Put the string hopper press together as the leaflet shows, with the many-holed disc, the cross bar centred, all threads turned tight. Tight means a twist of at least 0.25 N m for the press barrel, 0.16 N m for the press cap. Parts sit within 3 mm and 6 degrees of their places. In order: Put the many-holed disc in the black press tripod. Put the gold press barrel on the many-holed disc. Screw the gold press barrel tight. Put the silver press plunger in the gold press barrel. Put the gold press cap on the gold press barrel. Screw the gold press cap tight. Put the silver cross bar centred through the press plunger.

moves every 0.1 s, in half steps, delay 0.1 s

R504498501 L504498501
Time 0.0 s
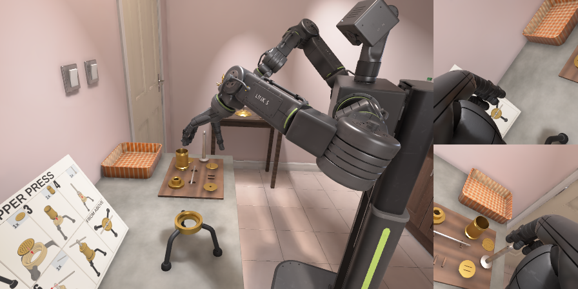C524 R527566497500600500407500536080t513490603i518589604m503590605r489590602l476588586e592499548 L493572413500600500593500464081t513510603i518411604m503410605r489410602l476412586e557544343

R504496501 L504494501
R503486503e499488499 L503484503e499484501
R501470501e497472500 L501470501e499470501
R501454501e497456500 L501454501e499454501
R503440500e500448500 L503440500e499444501
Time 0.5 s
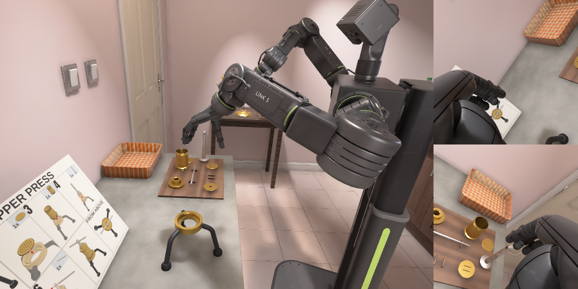C524 R527563497500600500407500536080t513490603i518589604m503590605r489590602l476588586e592495548 L493569413500600500593500464081t513510603i518411604m503410605r489410602l476412586e557540344

R504436501e503446500 L504434501e499442501
R504438501e503448500 L504438501e499444501
R503446503e500450500 L504446501e499448501
R501448501e497450500 L501448501e499448501
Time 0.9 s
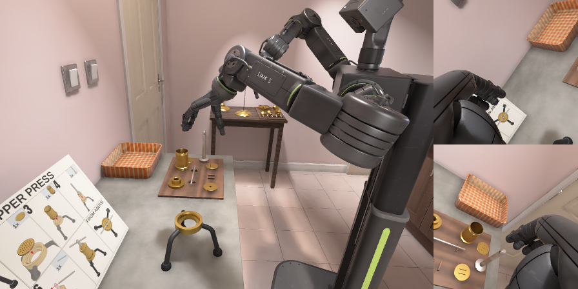C524 R527553497500600500407500536080t513490603i518589604m503590605r489590602l476588586e593486548 L493559413500600500593500464081t513510603i518411604m503410605r489410602l476412586e557531344

R501448501e497448500 L501448501e499446501
R503446500e497448500 L501446501e499446501
R504448501e497448500 L504446501e500446500
R504446501e497448500 L504444501e500446500
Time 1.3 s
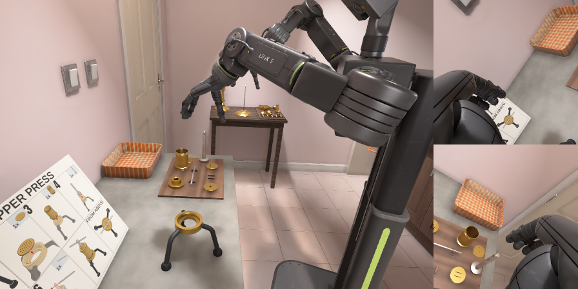C524 R527544497500600500407500536080t513490603i518589604m503590605r489590602l476588586e592477548 L493551413500600500593500464081t513510603i518411604m503410605r489410602l476412586e556522344

R504444501e500446500 L504442501e500444500
R504444501e500448500 L504444501e499444501
R503448503e499450499 L504448501e499446501
R503454503e497452500 L503454500e500450500
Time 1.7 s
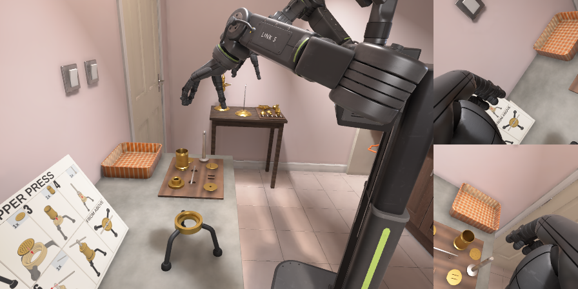C524 R527535497500600500407500536080t513490603i518589604m503590605r489590602l476588586e593468548 L493542413500600500593500464081t513510603i518411604m503410605r489410602l476412586e557513344

R503466503e493456499 L501464501e500456500
R504480501
hold
L504496501
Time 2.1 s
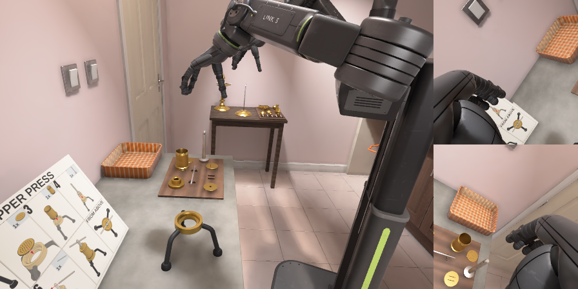C524 R527530497500600500407500536080t513490603i518589604m503590605r489590602l476588586e592463548 L493536413500600500593500464081t513510603i518411604m503410605r489410602l476412586e557508344

hold
hold
B501500503
B503502510
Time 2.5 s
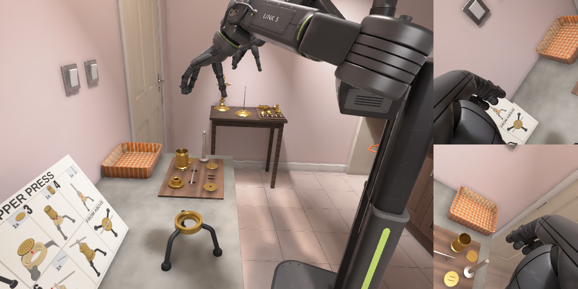C524 R527530497500600500407500536080t513490603i518589604m503590605r489590602l476588586e592463548 L493536413500600500593500464081t513510603i518411604m503410605r489410602l476412586e557508343

B506504521
B509507533
B511509544
B514511553
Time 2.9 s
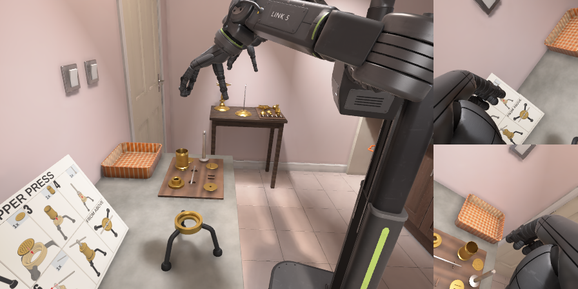C524 R519530487500600500404500527080t513490603i518589604m503590605r489590602l476588586e579463543 L493536400500600500596500473081t513510603i518411604m503410605r489410602l476412586e563508336

B516512561
B518514568
B519515574
B521516578
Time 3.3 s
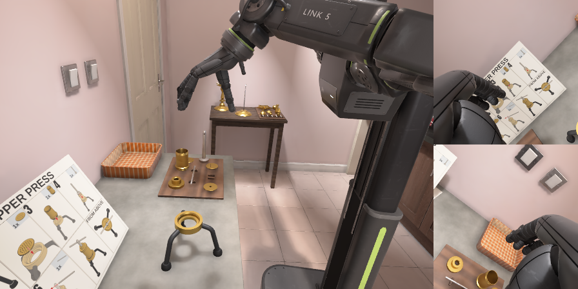C524 R506530461500600500400500508080t513490603i518589604m503590605r489590602l476588586e553463528 L497536371500600500600500493081t513510603i518411604m503410605r489410602l476412586e578508322

R503498500 B521517580
B521517580
B520516579
B520515576
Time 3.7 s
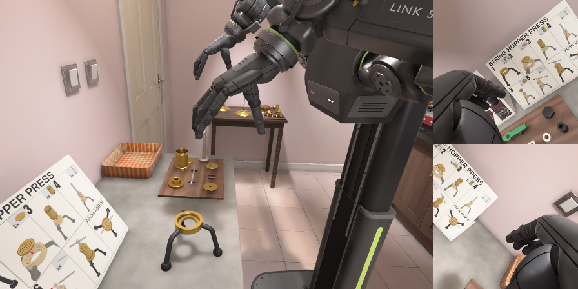C524 R497530427500600500401500484080t513490603i518589604m503590605r489590602l476588586e527463504 L510536337500600500599500516081t513510603i518411604m503410605r489410602l476412586e600508310

B518515571
B517513564
B515511556
B513509547
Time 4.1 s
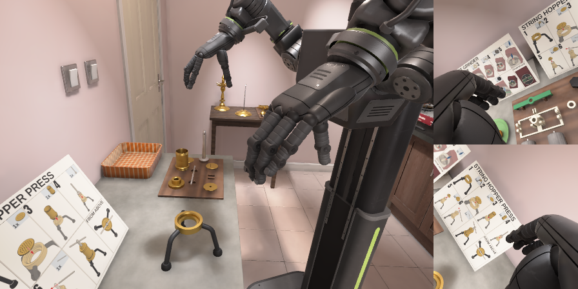C524 R496530399500600500406500465080t513490603i518589604m503590605r489590602l476588586e510463481 L526536313500600500594500535081t513510603i518411604m503410605r489410602l476412586e620508304

B510508537
B507505526
B504503515
hold
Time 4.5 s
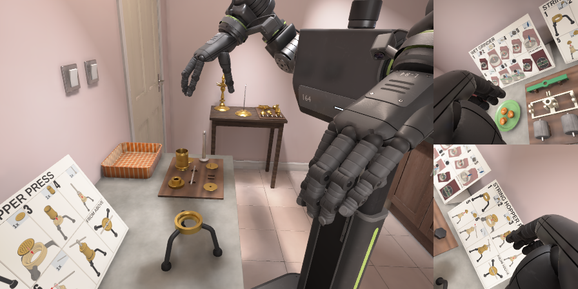C524 R497530387500600500410500457080t513490603i518589604m503590605r489590602l476588586e505463470 L534536304500600500590500543081t513510603i518411604m503410605r489410602l476412586e628508302

hold
hold
hold
hold
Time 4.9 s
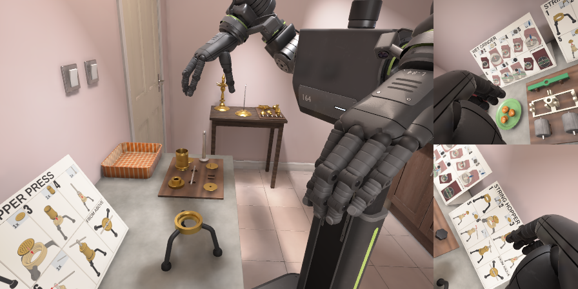C524 R497530388500600500410500457080t513490603i518589604m503590605r489590602l476588586e505463469 L534536305500600500590500543081t513510603i518411604m503410605r489410602l476412586e628508302

hold
hold
hold
hold
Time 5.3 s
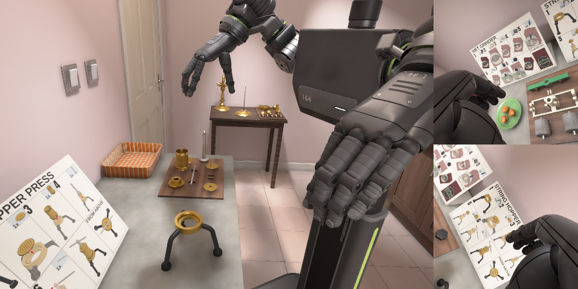C524 R497530387500600500410500457080t513490603i518589604m503590605r489590602l476588586e505463469 L534536304500600500590500543081t513510603i518411604m503410605r489410602l476412586e628508302

hold
Ri499500500m500490501r500495501l500499500
Ri497500500m500463490r500472498l501485506
Ri496500500m501450470r501448478l504459500
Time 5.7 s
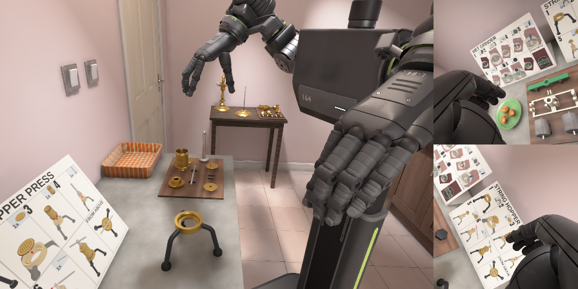C524 R497530387500600500410500457080t513490603i517589604m503584606r489587603l477587586e505463469 L534536304500600500590500543081t513510603i518411604m503410605r489410602l476412586e628508302

Ri496500500m502462461r502453460l506447479
Rm502482470r501473458l504462462
Rr501493474l501485465
Rm500498494r500499493l500500483
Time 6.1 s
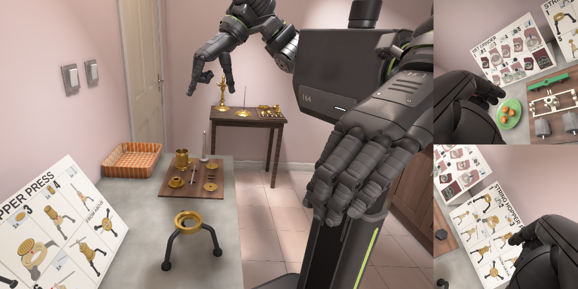C524 R497530387500600500410500457060t513490603i513588604m505537568r491534562l482532562e505463469 L534536304500600500590500543081t513510603i518411604m503410605r489410602l476412586e628508302

Rm500500496r500500498l501500497
Rr500500497l501500497e490510499
Rr500501497l500500498e477528501
Rr500500498l500500498e463544502
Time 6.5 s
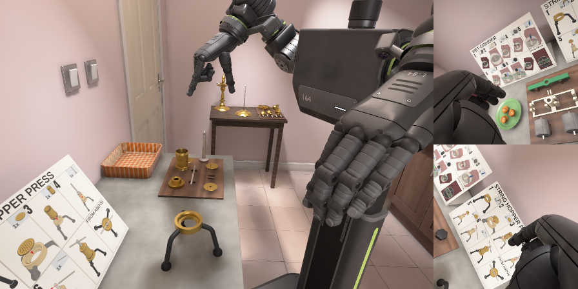C524 R497530387500600500410500457060t513489603i513588604m505537563r491534557l482533552e504463469 L534536304500600500590500543081t513510603i518411604m503410605r489410602l476412586e628508302

Rl500500499e460550502
hold
hold
hold
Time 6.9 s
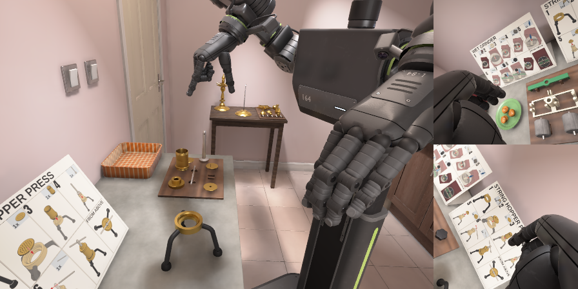C524 R497530387500600500410500457060t513489603i513588604m505537563r491534556l482533550e499470470 L534536304500600500590500543081t513510603i518411604m503410605r489410602l476412586e628508302

hold
hold
R503500503
R507502498498496496500e491514498
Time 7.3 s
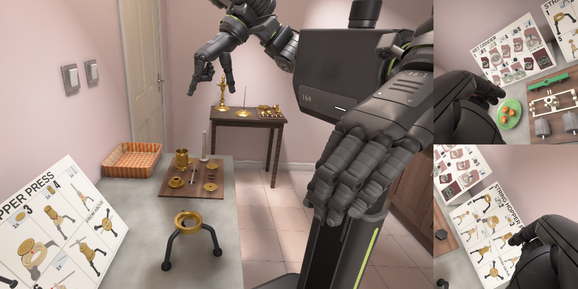C524 R497530387500600500410500457060t513489603i513588604m505537563r491534556l482533550e498470470 L534536304500600500590500543081t513510603i518411604m503410605r489410602l476412586e628508302

R512504492497492494500e484522496
R521506486495490490500e477534495
R526508480492486488500e474542493
R533510476489482485500e469554493
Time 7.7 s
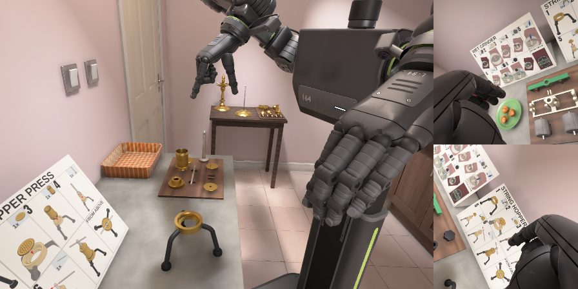C524 R500531385505600498412503453060t513489603i513588604m505537563r491534556l482533550e496475469 L534536304500600500590500543081t513510603i518411604m503410605r489410602l476412586e628508302

R536508473486480482500e464564494
R537506472482478478500e463578496
R537502472479478475500e462590497
R533498473476478473500e463604502
